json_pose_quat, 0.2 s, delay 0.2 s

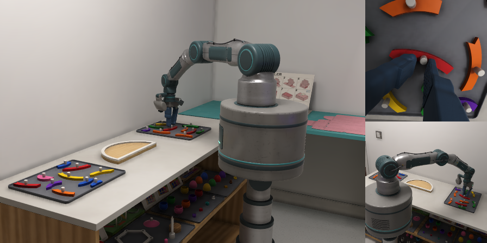R 465 -604 796, 0 1 -100, 55 83 1, 18. Base. Camera 147 1602 1332, 11 -97 -23, -99 -11 2
{"arm": {"position": [0.465, -0.604, 0.796], "rotation": [0.002, -0.288, -0.958, -0.003], "gripper": 0.018}, "base": [0.000, 0.000, 0.000]}

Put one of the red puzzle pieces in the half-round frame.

{"arm": {"position": [0.465, -0.604, 0.784], "rotation": [0.001, -0.288, -0.958, -0.003]}}
